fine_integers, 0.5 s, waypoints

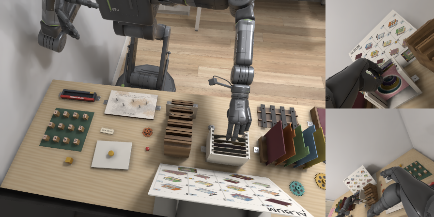R 427 27 402, 21 92 -32, 93 -29 -22, 96, tips 15 -12 123, 21 106 124, 4 106 125, -13 107 122, -28 104 102. L 596 584 110, 45 8 -89, -89 -4 -45, 0, tips 17 -53 120, 24 -64 126, 6 -64 127, -10 -40 66, -22 -39 60. Base. Camera 947 431 860, -47 -14 -87, -23 97 -3
42680,2750,40176,-17311,-10734,-10324,9600,1492,-1207,12305,2112,10565,12424,394,10632,12532,-1255,10668,12163,-2815,10436,10223,59579,58432,10995,-19953,18756,-3965,0,1722,-5253,12004,2429,-6447,12612,596,-6410,12657,-984,-4004,6639,-2171,-3946,6029,0,0,0

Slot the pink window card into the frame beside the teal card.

42685,2750,40174,-17305,-10744,-10341,9600,1492,-1200,12307,2112,10562,12425,393,10631,12533,-1256,10666,12164,-2815,10434,10224,59536,58114,11826,-19954,18756,-3961,0,1622,-5203,12004,2432,-6453,12617,597,-6415,12662,-952,-3999,6690,-2155,-3948,6018,9,1,1
